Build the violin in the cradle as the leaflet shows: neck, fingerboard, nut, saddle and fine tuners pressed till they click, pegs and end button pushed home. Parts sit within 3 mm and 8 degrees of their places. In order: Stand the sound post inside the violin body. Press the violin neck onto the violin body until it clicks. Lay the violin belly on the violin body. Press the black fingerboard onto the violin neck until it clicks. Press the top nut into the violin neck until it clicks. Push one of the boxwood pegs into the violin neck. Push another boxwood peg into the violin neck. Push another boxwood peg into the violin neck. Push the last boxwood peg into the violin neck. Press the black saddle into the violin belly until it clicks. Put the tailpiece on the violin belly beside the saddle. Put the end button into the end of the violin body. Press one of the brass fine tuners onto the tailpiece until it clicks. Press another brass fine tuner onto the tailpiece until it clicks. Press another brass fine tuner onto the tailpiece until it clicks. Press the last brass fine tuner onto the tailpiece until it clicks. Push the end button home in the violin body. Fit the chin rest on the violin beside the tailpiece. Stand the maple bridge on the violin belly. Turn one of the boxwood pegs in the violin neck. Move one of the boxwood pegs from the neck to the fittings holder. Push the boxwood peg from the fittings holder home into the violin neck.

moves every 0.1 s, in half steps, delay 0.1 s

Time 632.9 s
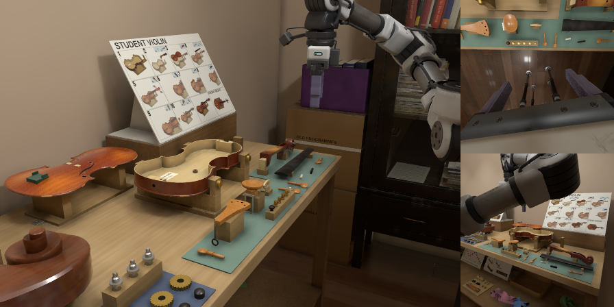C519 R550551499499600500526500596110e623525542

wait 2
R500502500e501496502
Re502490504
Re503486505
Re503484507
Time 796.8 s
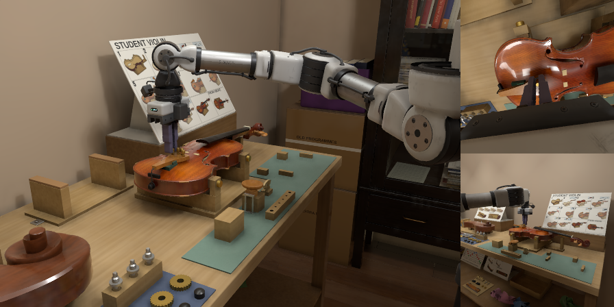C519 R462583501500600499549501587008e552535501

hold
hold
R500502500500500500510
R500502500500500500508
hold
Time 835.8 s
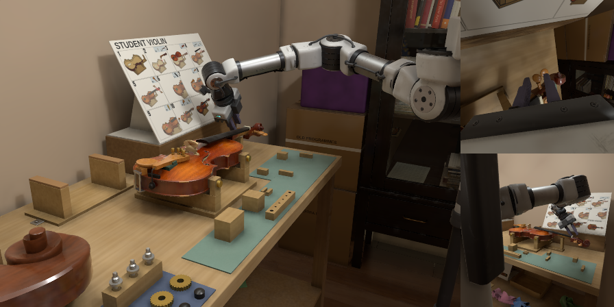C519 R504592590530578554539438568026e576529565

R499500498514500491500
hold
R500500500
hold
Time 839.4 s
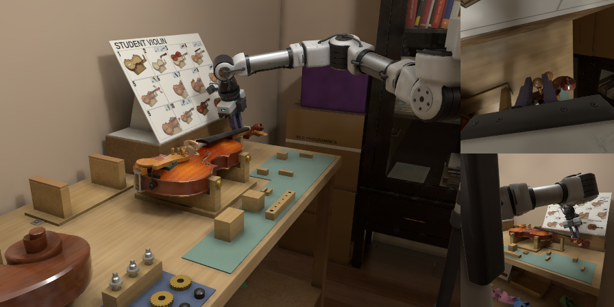C519 R506596592518595525547469583020e585530569

R499500498469500519500
R499500498477500513497
R500500500486500509500
hold
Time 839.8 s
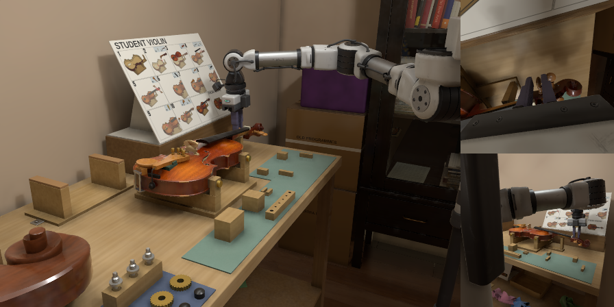C519 R506596592505600503549495587017e592535573

R503500501498500501500
R500500500500500500497
R500500500
R500500500500500500497
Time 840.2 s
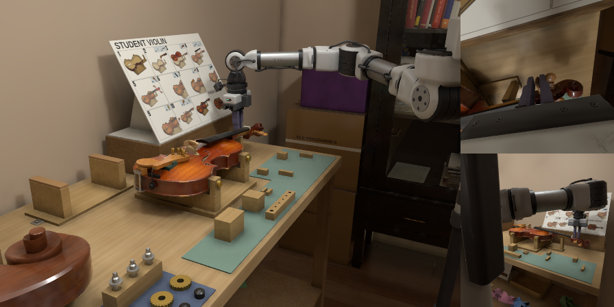C519 R506596592503600500549498587011e593535573

hold
R500496500500500500540
R501484502500500500540
R503474505500500500540
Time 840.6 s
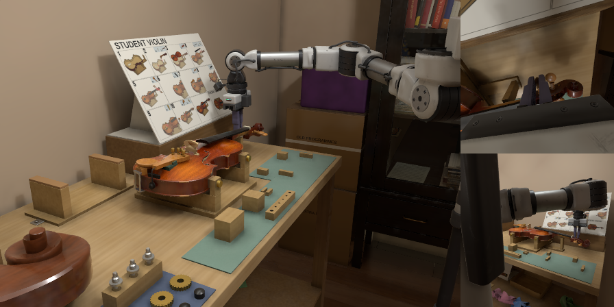C519 R506596592503600500549498587009e593535573

R510480517501500502540
R515492526500500504528
R515498528
R515500522499500503500
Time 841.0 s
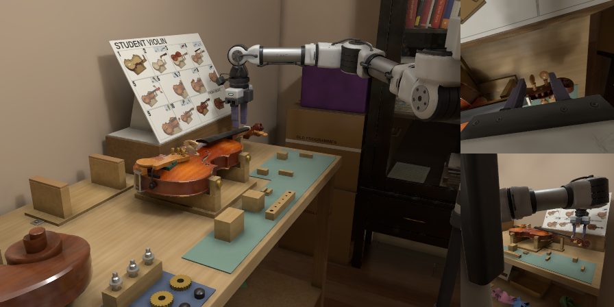C519 R508592595501600500549499587049e595534574

R508500512501500502500
hold
R499504498
R499508498
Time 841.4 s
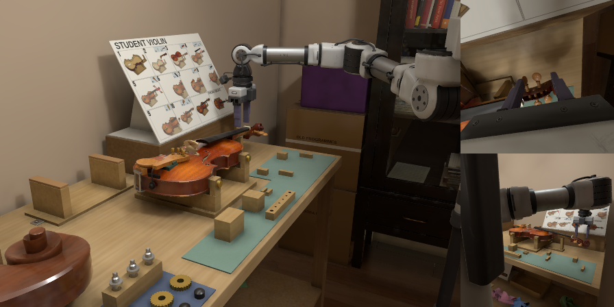C519 R510592598500600501549500587054e597534574

R498506496
R496504495
R495504494
R497504493
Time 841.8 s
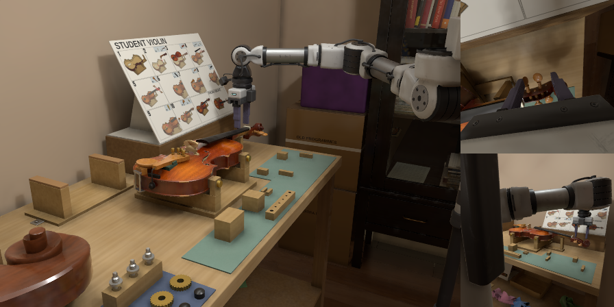C519 R509593598500600501549500587054e597534574

R497506493
R497506495
R497506495
R496506497
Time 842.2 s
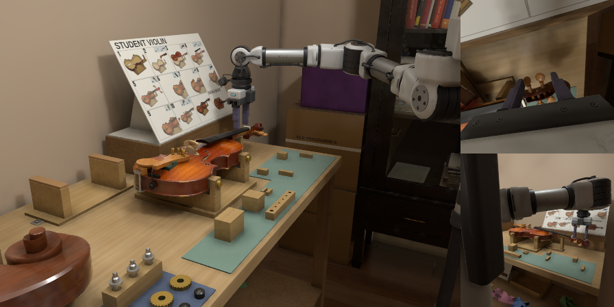C519 R509593596500600501549500587054e596535574

hold
hold
R500504500
hold
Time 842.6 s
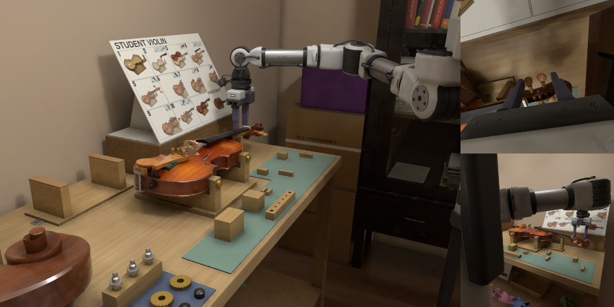C519 R508594596500600500549500587054e596535574

R500504500500500500494
R499498498504500498500
R497490495509500496500
R495488489523500487500
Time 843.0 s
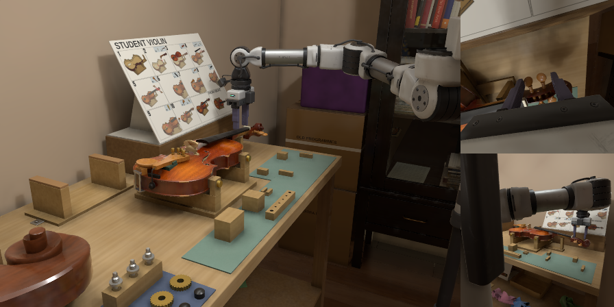C519 R508593596500600501549499587054e596535574

R492494484536500478500
R488498479543500475494
R489498481542500476500
R494502487531500481494
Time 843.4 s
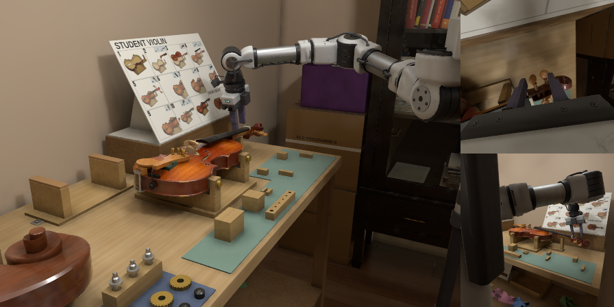C519 R506592592513596524547472584042e589528570

R498510496517500490500
R504518503506500495494
R505520506
R503514507500500500494
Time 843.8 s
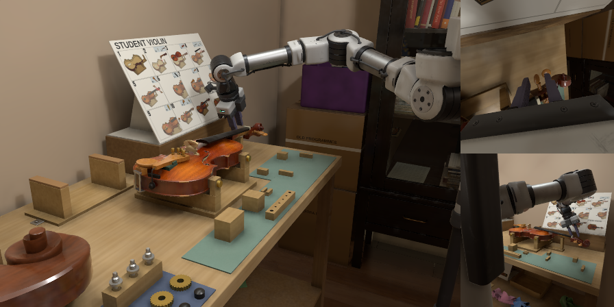C519 R506594591522589539544455578030e582526567

R502506504
R500502500500500500494
R500500500
R500500500500500500494
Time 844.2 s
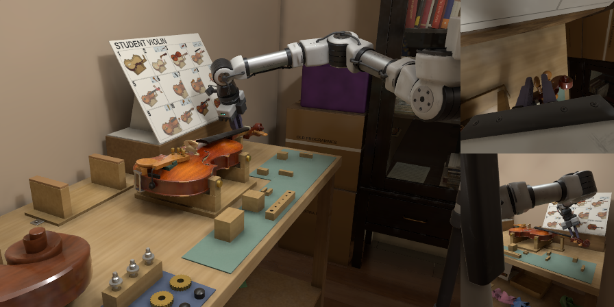C519 R506596592522589539544455578018e582527568

hold
R500500500500500500496
hold
R500500500500500500497
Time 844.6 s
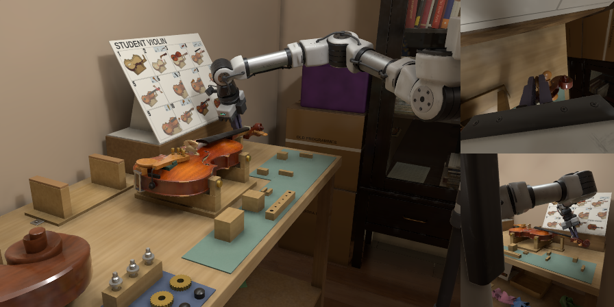C519 R506596592522589539544455578009e582527568

hold
hold
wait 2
R491500504
R483500510
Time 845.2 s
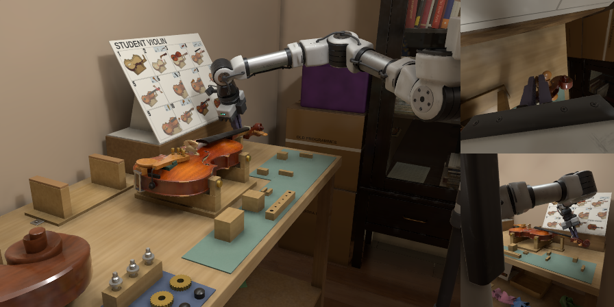C519 R506596592522589539544455578008e582527568

R479500512
R479500512
R479498512
R479494512
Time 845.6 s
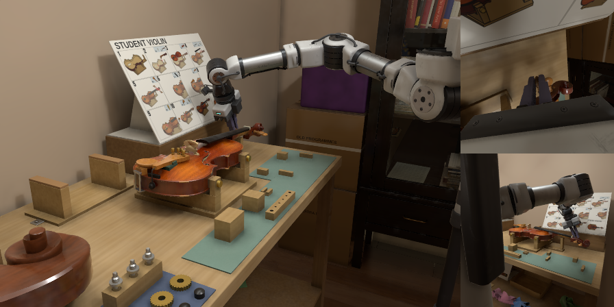C519 R502596594522589539544455578008e578529566

R486474509501498502500
R497450499
R522432485500498504500
R545432468
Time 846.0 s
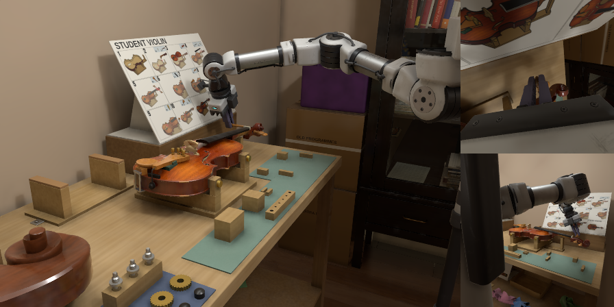C519 R500590596521589539543455578008e577527565

R569458454500498504500
R581492442498498505500
R585520442498500505500
R584538443498500505500
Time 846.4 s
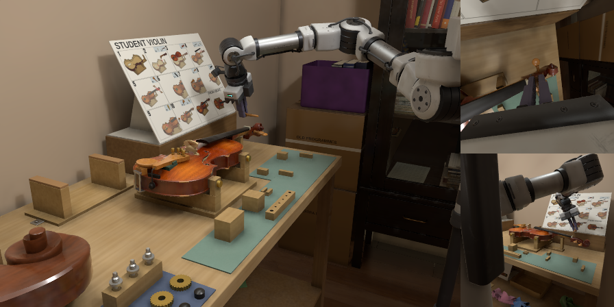C519 R513581587517590540544457579008e592517569

R580552445498498505500
R575562447498498505500e563518517
R567572450498500505500
R561578456498500505500
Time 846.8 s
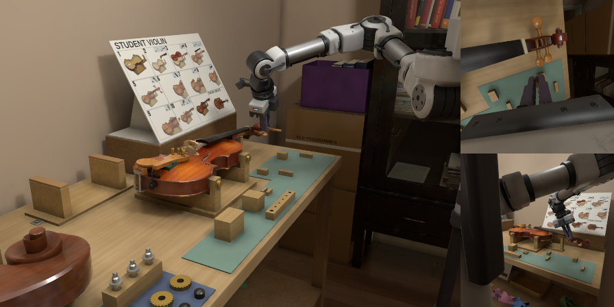C519 R530591575512591540545459580008e608517572

R551578463498498505500
R539574470
R525558482499498503500
R513540490
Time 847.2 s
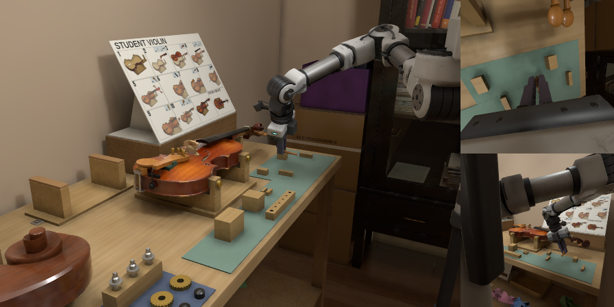C519 R541608567509592539545461580008e615524575

R506520495
hold
hold
hold
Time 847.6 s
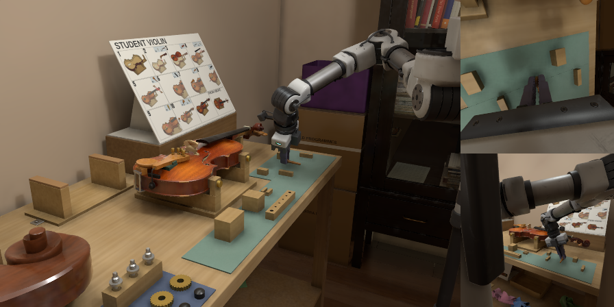C519 R542613566508592539545462581008e616526576

hold
hold
R498498501
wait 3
R500504500
R500508500
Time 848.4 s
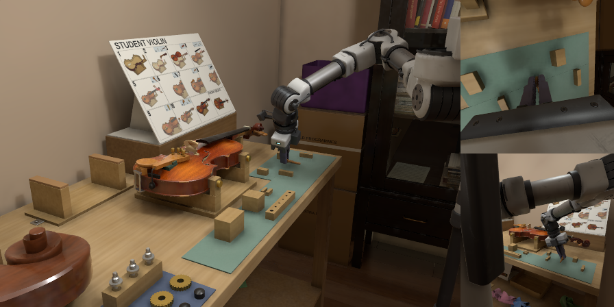C519 R542613566508592539545462581008e615526576

R500510500
R500510500501500502509
hold
hold
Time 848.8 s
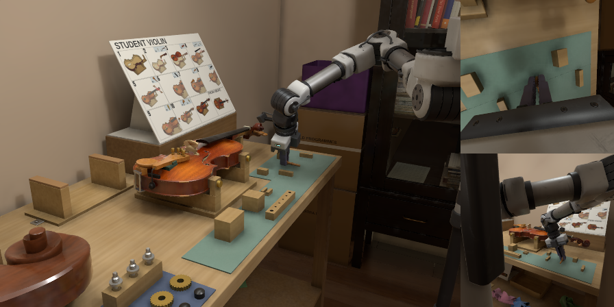C519 R542615566507592539545462581008e615527576

hold
hold
hold
R500498500500500500511
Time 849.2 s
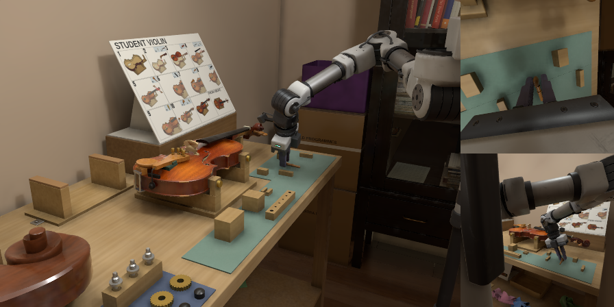C519 R542615566507592539545462581017e615527576

R500490500
R499482498
R495466504497500499500
R488454512e505484496
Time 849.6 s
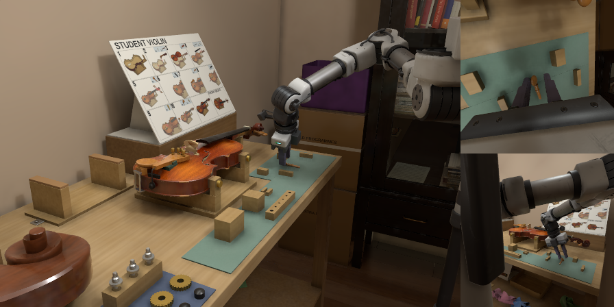C519 R542612566507592539545462581028e616526576

R473440526497502499500
R460426541495504498500
R451420550492502497500
R443424553492502497500
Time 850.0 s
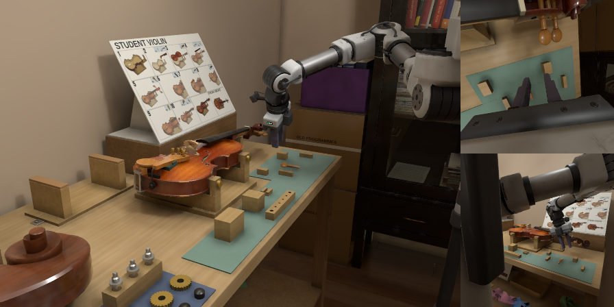C519 R535598573509593535546465581028e616521574

R439432558494502496500
R434440562495502498500
R430460568493502499500
R429484569493502499500
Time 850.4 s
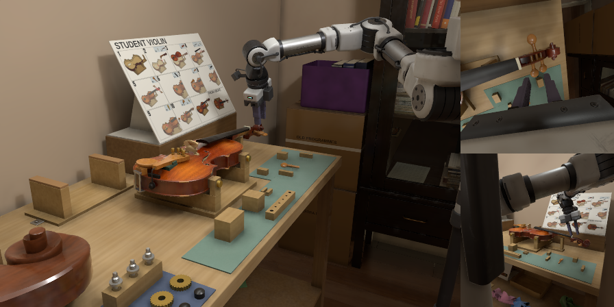C519 R522584585511595530547469583028e607518572

R439526558495502498500
R454560544495502498500
R475566527
R491554513500500500500
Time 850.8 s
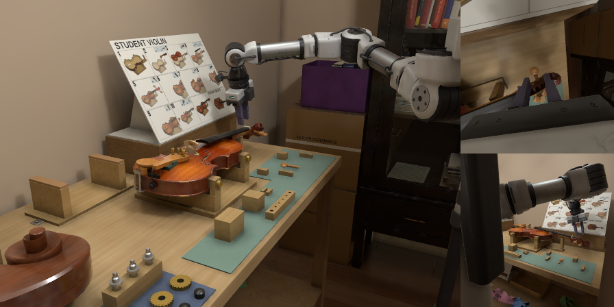C519 R510590596513596524548473584028e593525571

R499538507
R503528505500500500500
R502516504
hold
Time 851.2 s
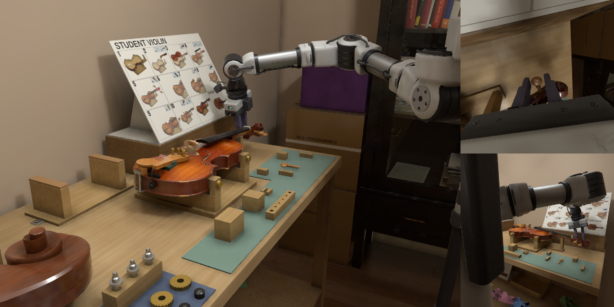C519 R510598598513596524547473584028e591530572

R500500500
hold
R500500500500500500497
R499500498
hold
R499500498
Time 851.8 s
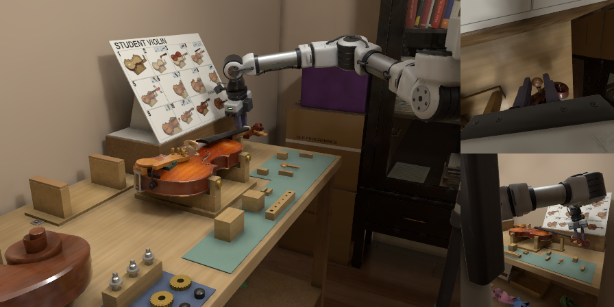C519 R510598598513596524548473584025e591530572

hold
hold
hold
hold
R500500500500500500494
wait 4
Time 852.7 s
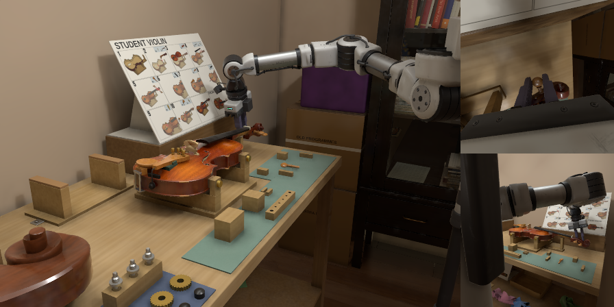C519 R510598598513596524548473584021e591530572

hold
R500500500496500502497
R500500500488500508500
R500500500481500511500
R500500500477500513500
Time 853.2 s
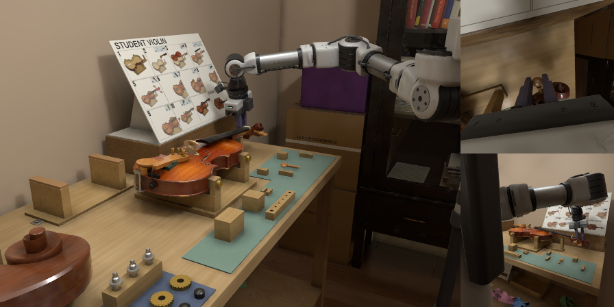C519 R510598598510598518548479585021e592531572

R500500500477500513500
R500500500477500513500
R500500500483500510500
hold
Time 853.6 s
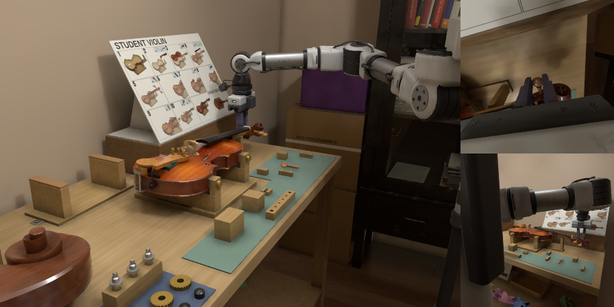C519 R510598598501600502549498587021e597535574

R500500500498500501506
hold
hold
hold
hold
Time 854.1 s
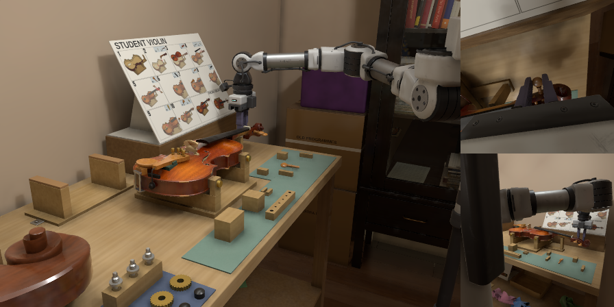C519 R510598598499600500549501587023e597536575

hold
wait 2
R500484500
R502466499
R509442491
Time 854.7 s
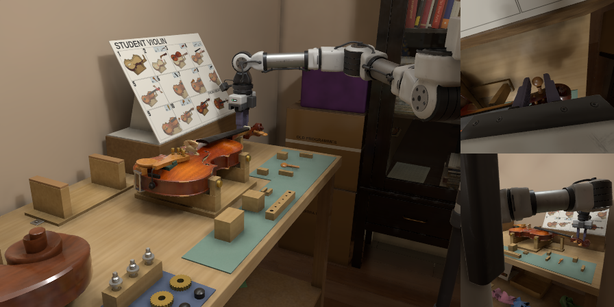C519 R510597598500600500549500587027e597535575

R519430480498500501500
R537442461495500503500
R554468441495502503500
R563500433495502503500
